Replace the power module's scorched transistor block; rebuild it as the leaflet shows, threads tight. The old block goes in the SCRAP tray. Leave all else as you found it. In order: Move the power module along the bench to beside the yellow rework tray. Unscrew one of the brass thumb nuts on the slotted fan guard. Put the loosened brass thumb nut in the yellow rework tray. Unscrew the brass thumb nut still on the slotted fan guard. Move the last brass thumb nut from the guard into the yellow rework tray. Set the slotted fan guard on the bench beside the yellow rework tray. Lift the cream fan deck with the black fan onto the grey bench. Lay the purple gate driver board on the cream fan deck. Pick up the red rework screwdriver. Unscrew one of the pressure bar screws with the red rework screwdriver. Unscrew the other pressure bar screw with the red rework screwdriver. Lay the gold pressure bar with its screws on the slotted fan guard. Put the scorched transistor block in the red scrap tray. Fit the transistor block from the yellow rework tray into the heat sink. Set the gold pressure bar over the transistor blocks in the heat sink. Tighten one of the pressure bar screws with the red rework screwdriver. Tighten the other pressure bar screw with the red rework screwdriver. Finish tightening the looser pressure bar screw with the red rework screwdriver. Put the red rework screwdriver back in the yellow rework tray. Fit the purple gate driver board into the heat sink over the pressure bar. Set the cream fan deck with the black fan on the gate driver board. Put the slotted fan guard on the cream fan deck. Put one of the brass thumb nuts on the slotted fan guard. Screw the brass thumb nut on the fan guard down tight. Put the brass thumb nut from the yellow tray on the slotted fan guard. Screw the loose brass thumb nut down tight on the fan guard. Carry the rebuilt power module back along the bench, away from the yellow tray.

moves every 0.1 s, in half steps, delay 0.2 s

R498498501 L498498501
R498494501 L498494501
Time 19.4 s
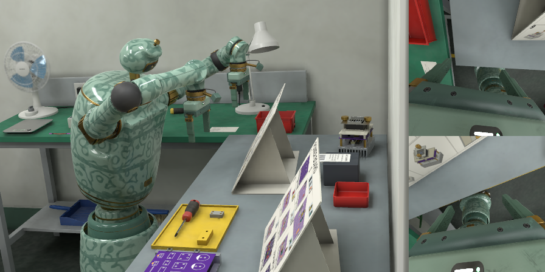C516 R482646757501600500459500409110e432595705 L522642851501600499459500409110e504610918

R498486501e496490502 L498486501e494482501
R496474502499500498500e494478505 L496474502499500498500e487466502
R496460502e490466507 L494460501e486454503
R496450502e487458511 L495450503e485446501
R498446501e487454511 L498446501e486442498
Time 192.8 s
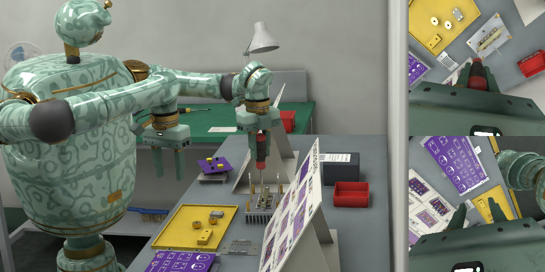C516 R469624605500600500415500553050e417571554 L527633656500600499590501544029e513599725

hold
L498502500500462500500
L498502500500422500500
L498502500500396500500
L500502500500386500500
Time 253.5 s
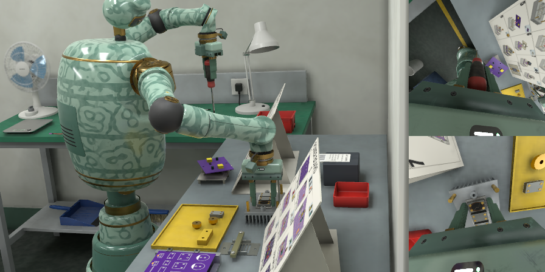C516 R528672664500600500402500519044e468593633 L495605805500600500557500418029e447557860

hold
R500498500500500500460
R500498500500500500460
R498498501500498500460
R498500501500500500490
R498496501500500500490
R499484498500500500490
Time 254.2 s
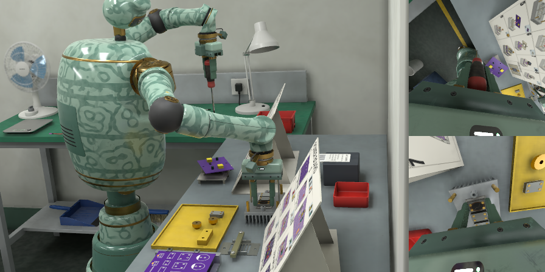C516 R529672665500600500402500518037e468592633 L495605805500600500557500418029e447557860

R499466498
R498440501e486488497
R499416503e483484496
R500400500e486482497
R508398503500496500500e497480499
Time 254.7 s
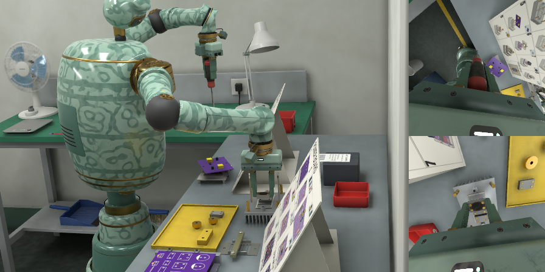C516 R528663664500600500402500518037e466591633 L495605805500600500557500418029e447557860

R543426514501478502500
R582458528501460502500
R609484536501448502500
R615494536500444500500
R616498538499442498500
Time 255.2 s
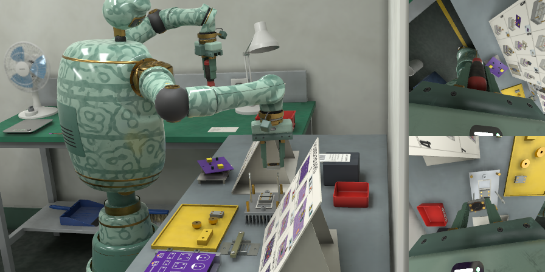C516 R540644668499600500400499499037e472586634 L495605805500600500557500418029e447557860

R616500538501442497500
R617500540501440497500
R616500538501440497500e600506571
R615508536498442496500e593502582
R610522534498446496500
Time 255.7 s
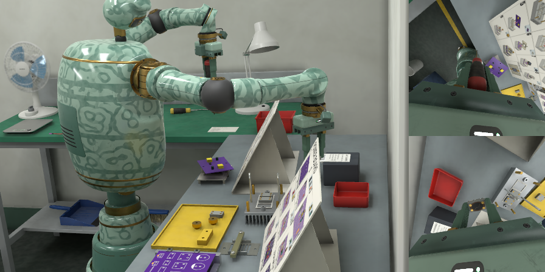C516 R570644678499600501414499449037e501585647 L495605805500600500557500418029e447557860

R588556528498456496500
R564586518498468496500
R535606507498482496500
R513612501
R501598497
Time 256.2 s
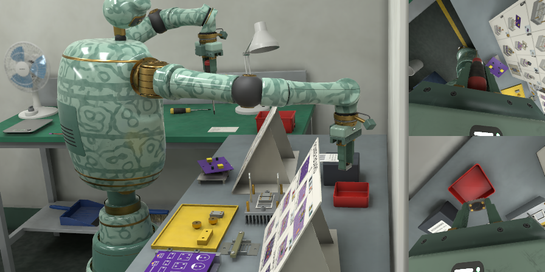C516 R592658686499600500440500420037e522589669 L495605805500600500557500418029e447557860

R498576496
R498552496
R499530498
R499512498
R500504500500498500510
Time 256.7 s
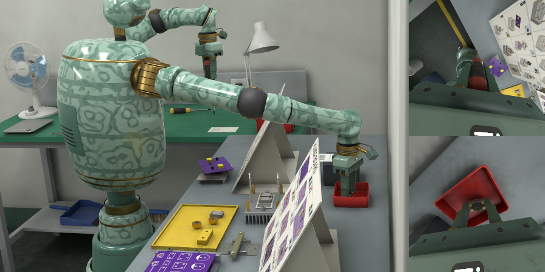C516 R593679686500600500441500419037e525600677 L495605805500600500557500418029e447557860

R500500500500498500509
R500498500500500500500
hold
hold
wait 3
R498498501
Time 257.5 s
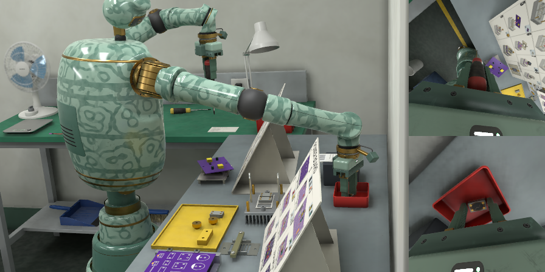C516 R593680686500600500441500419046e525601678 L495605805500600500557500418029e447557860

hold
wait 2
R500472500
R500444500
R498424501
R496416502
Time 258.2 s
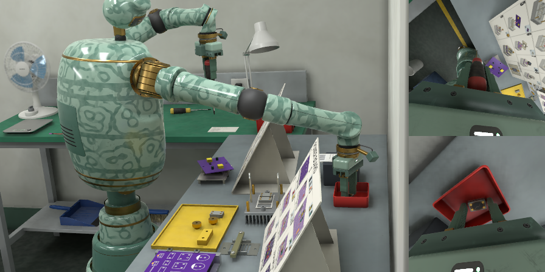C516 R593678686500600500442500419046e525600677 L495605805500600500557500418029e447557860

R498412501
R498410501
R494410500
R486412497501504502500
R472418495501506502500
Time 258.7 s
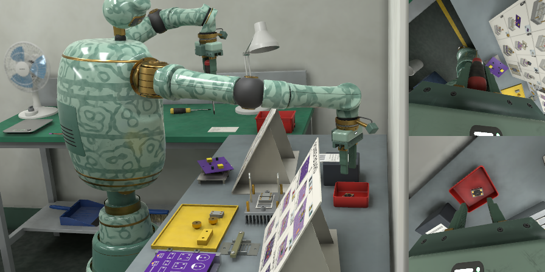C516 R593656686501600500442500419046e523590670 L495605805500600500557500418029e447557860

R456424493500510500500
R430438488500514500500
R405450486501520502500
R388472482501524502500
R381488481501524502500
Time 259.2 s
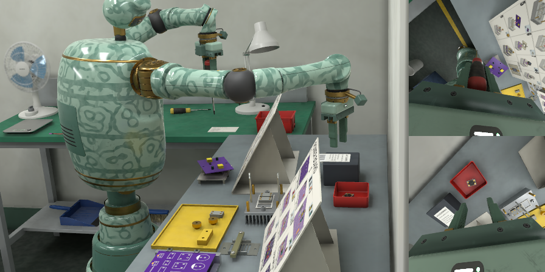C516 R584636684501600500436501423046e515583659 L495605805500600500557500418029e447557860

R378498480501524502500
R377500481502526504500e408520441
R377500481502526504500e405522451
R377500482502526504500e403520461
R379498482499524503500e402518468
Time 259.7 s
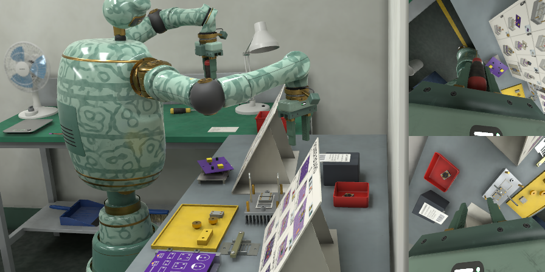C516 R554632679502600500421501439046e492586641 L495605805500600500557500418029e447557860

R386500481499522503500e400520475
R409500486501518502500
R438500492502514504500
R465500495
hold
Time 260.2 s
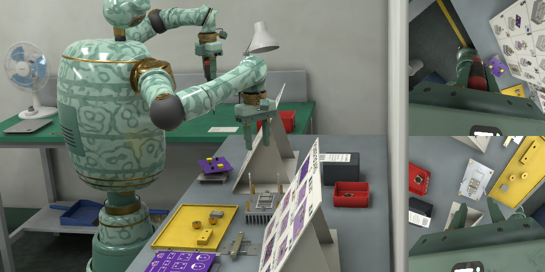C516 R525632675502600500410501456046e467591633 L495605805500600500557500418029e447557860

hold
R500500500500500500500
hold
B498498492
R500498500 B493493477
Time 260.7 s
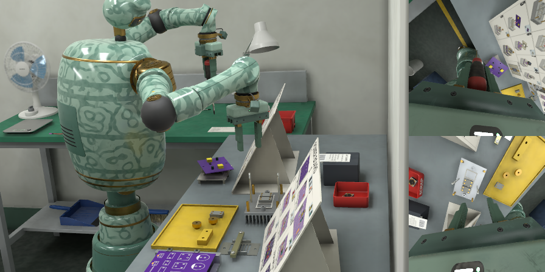C516 R521632674500600500409500459046e463591632 L495605805500600500557500418029e447557860

B488488460
B484484446
B481481436
B480479430
B479479429
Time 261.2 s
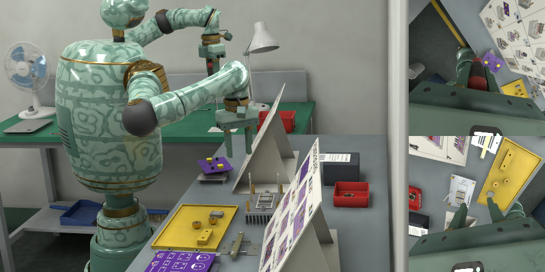C516 R511632657500600500405500468046e449591622 L498605790500600500548500412029e457557849

B480480432
B482482440
B486486451
B490490466
B495495483
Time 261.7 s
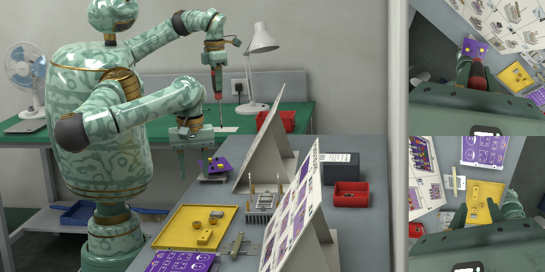C516 R480632621500600500400500492046e412591602 L500605753500600500526500403029e475557821

B498495489
B499491480
B498484465
B497478450
B497473438
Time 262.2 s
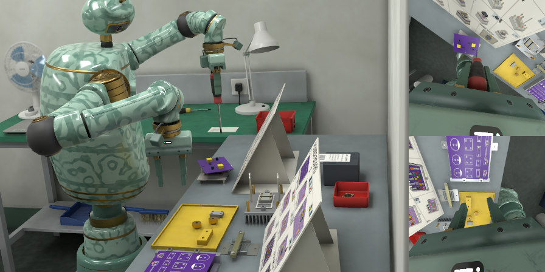C516 R468632611500600500400500501046e398591597 L500605741500600499517499401029e480557810

B496470431
B495469429
B496471432
B496474439
B497478449
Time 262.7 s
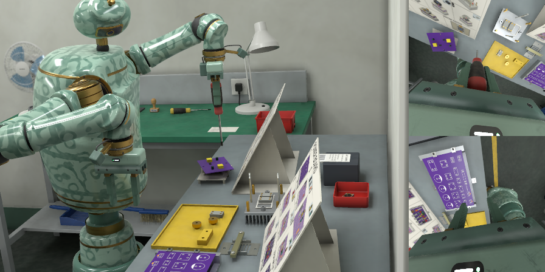C516 R440632584500600500403500523046e368591587 L499605704500600500495500400029e495557776

B498484464
B499492481
hold
hold
hold
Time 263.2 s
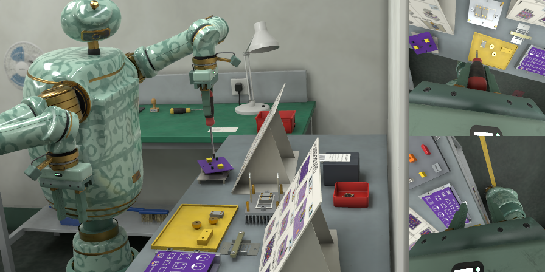C516 R416632570501600500408500538046e346591584 L493605678500600500479500402029e501557751

hold
hold
hold
hold
E511500
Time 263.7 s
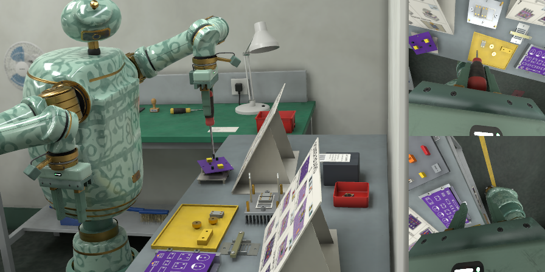C516 R416632570500600500408500538046e346591584 L493605679500600500479500402029e501557751

E534501
E567502
E601503
E628504
E644505
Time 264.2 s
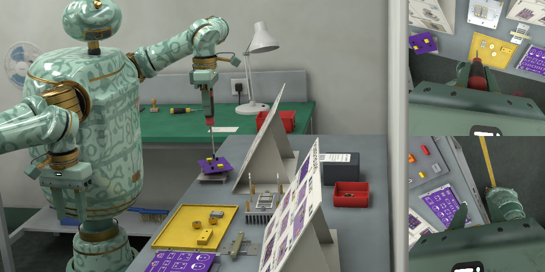C516 R416632570500600500408500538046e346591584 L493605679500600500479500402029e501557751

E647505
E637504
E614503
E580502
hold
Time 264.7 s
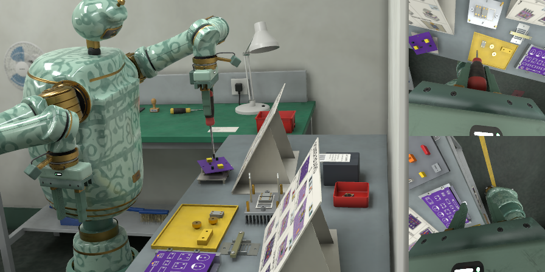C516 R416632570500600500408500538046e346591584 L493605679500600500479500402029e501557751

hold
hold
hold
hold
hold
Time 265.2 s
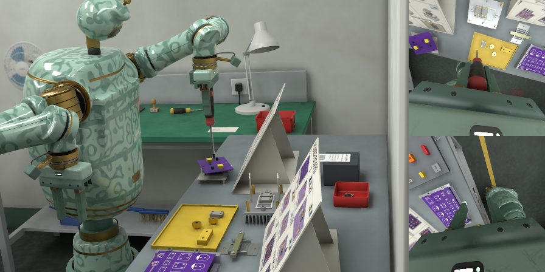C516 R416632570500600500408500538046e346591584 L493605679500600500479500402029e501557751

hold
R514506520500500500504 L503498528
R533512540500498500500 L509500557
R557518558 L515500591
R574524564500496500500 L517500613
R588528564500496500500e590502443 L518498621e490514618
R594528563 L518498623e481522617
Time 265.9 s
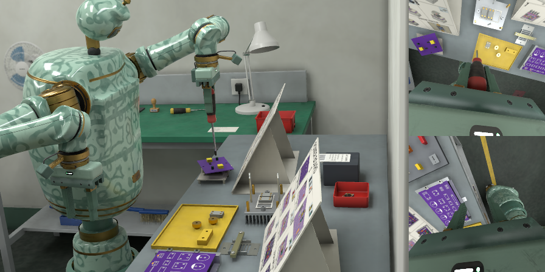C516 R422635577500600500407500537050e351591580 L495605689500600499479500402029e501557762

R597526571500496498500 L518500623
R596528583500496498500 L519500625
R588528596 L518500623
R577528606500498498500 L518500617
R566528613502496498500 L513500593
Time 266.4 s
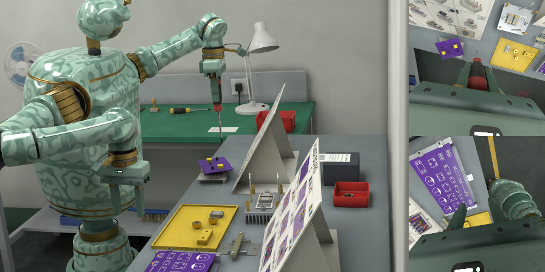C516 R447642595500600499406500534050e380587566 L500605721500600499479499402029e495562793

R554528615502496498500e647482517 L508498566
R539528612502496498500e638490530 L504498534
R533528609502496498500
R544528602
R562528595502496500500
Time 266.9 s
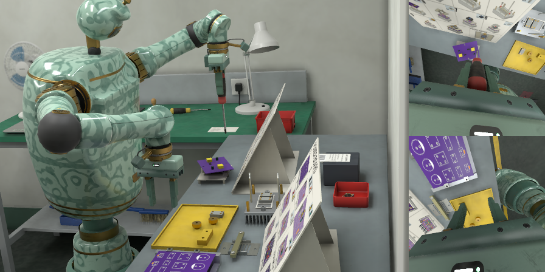C516 R462650624500600499405500532050e420580568 L503605742500600500479500402029e485566810

R571530592502496500500
R573528594502496498500
R571528594502496498500
R571528592502496498500
R571530590
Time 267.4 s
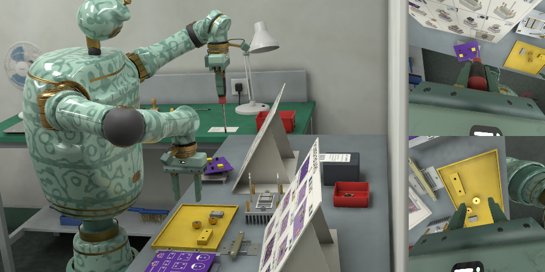C516 R477657649499600499404499529050e450585585 L504606742500600500479500402029e485566810

R566534585502498498500
R545548559
R524558529502498498500
R507552507
R502536500
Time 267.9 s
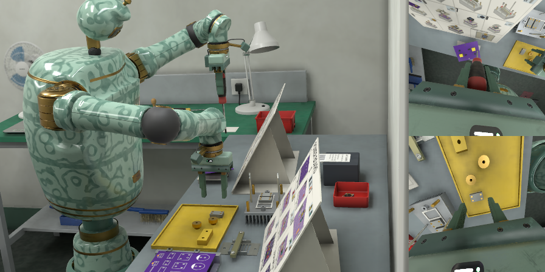C516 R494667671499600499404499526050e467592606 L504606742500600500479500402029e485566810

R500518498
hold
hold
hold
hold
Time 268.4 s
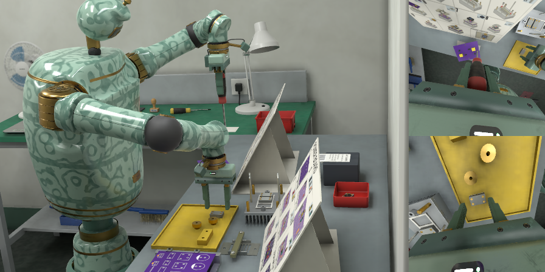C516 R495675672500600500403500526050e467598608 L504606742500600500479500402029e485566810

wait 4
R496510496
R491518495500498500500
R494522497
R496520498
R498512500
hold
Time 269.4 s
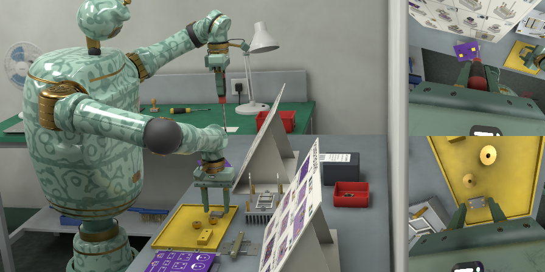C516 R494678671500600500403500525050e466599608 L504606742500600500479500402029e485566810

hold
R498500500500500500460
R500500500500500500460
R500500500500500500460
R500498500500500500490
R498494500500500500490
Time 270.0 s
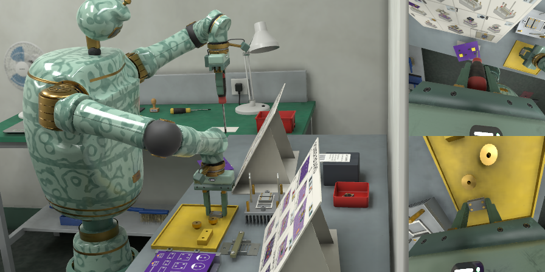C516 R494680671500600500403500525037e466600608 L504606742500600500479500402029e485566810

R498474500500500500490
R500450500
R500428500
R500416500
R500412500
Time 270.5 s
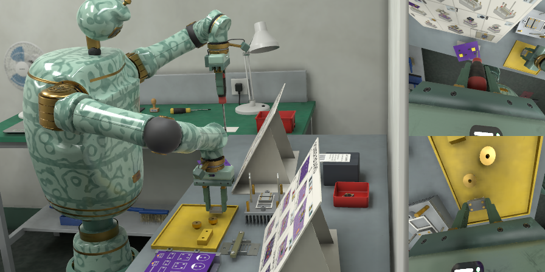C516 R494674671500600500403500525037e466597607 L504606742500600500479500402029e485566810

R504412500
R516416498
R532420496500498500500
R558434493500496500500
R583450488500496500500
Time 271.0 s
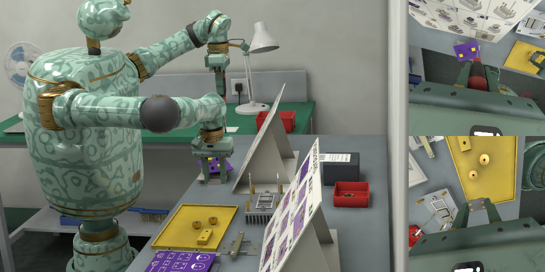C516 R495652671500600500403500525037e466583605 L504606742500600500479500402029e485566810

R603470486500494500500
R611488483500494498500
R607502483500494498500
R595510485
R559524491500496498500
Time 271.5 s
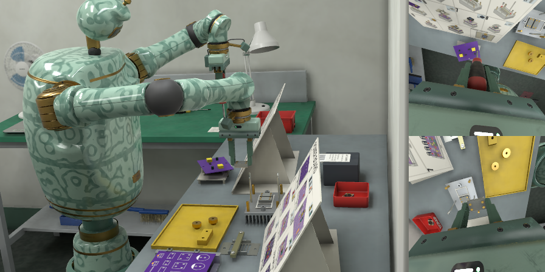C516 R517641668499600500402499521037e470576614 L504606742500600500479500402029e485566810

R522534495
R502526500
R498510500
hold
hold
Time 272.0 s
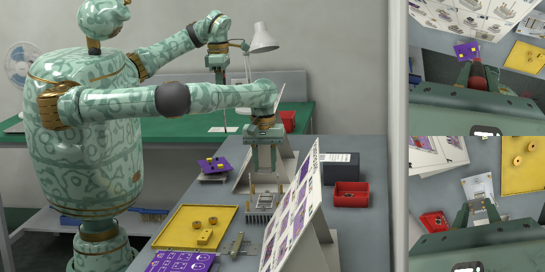C516 R530647666499600500402499518037e473581622 L504606742500600500479500402029e485566810

hold
hold
R492518497
R485542494
R487566493
R494574497
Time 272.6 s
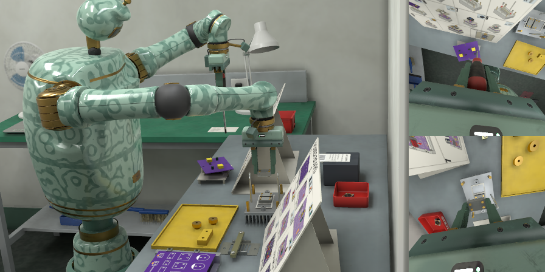C516 R529649666500600500402500518037e473581622 L504606742500600500479500402029e485566810

R496570500
R498558500
R498542500500500498500
R498530500
R500516500
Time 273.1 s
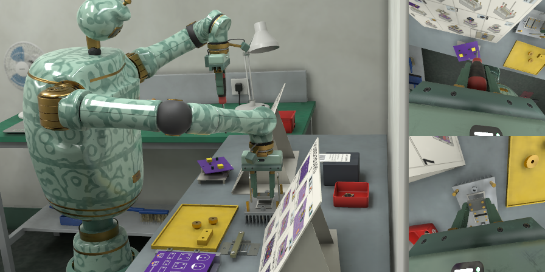C516 R528667665499600500402499518037e473592622 L504606742500600500479500402029e485566810

R500504500
hold
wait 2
R498502500
R498504500
R498506500
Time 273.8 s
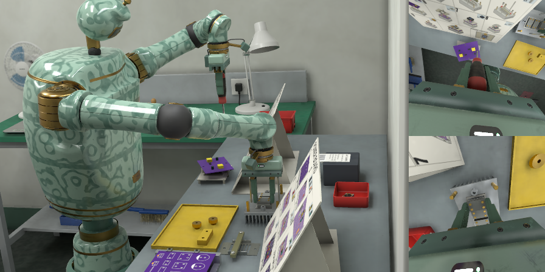C516 R528669665500600500402500518037e473594623 L504606742500600500479500402029e485566810

R500506500
R500506500
R498506500
hold
hold
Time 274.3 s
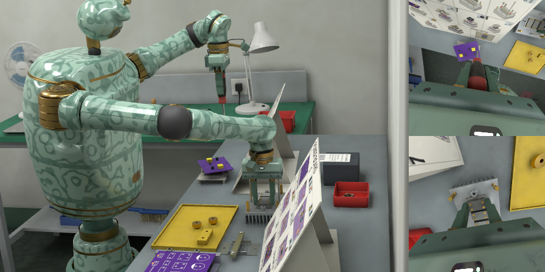C516 R528671665500600500402500518037e473595623 L504606742500600500479500402029e485566810

hold
R500500500500500500510
R500500500500500500507
hold
hold
R498490500
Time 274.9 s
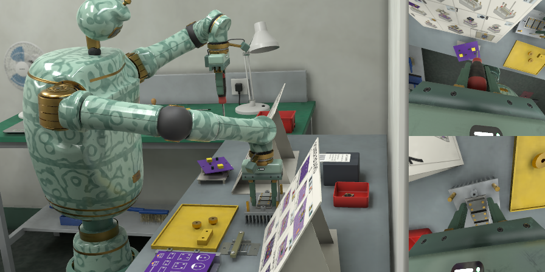C516 R528672665500600500402500518045e473596623 L504606742500600500479500402029e485566810

R498474500
R500450500
R500426500
R500404500
R500392498
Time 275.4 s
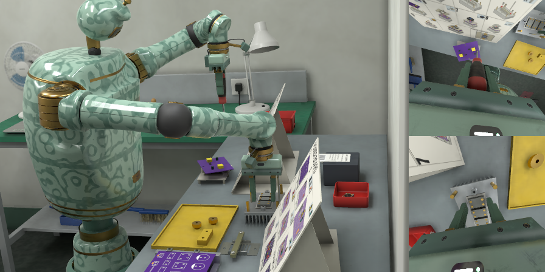C516 R528667665500600500402500518044e473592622 L504606742500600500479500402029e485566810

R489406477e488446469
R468442437500502502500e472468431
R454476401
R448494385500504500500
R446500385500504502481
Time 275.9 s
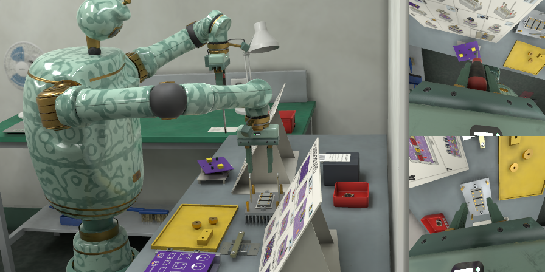C516 R526644660500600500402500518044e470579613 L504606742500600500479500402029e485566810

R446500387
R449516393500502502500
R452542399
R463574422498502502500
R479600456
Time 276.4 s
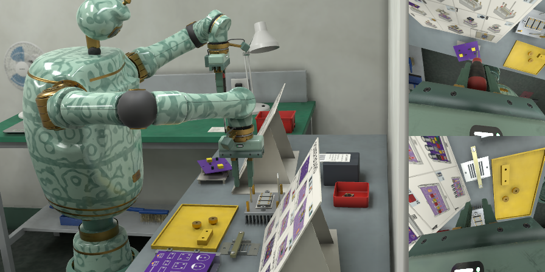C516 R513644631501600501402501521025e454577589 L504606742500600500479500402029e485566810

R490608483
R496596496
R498572500
R498548500
R498528500
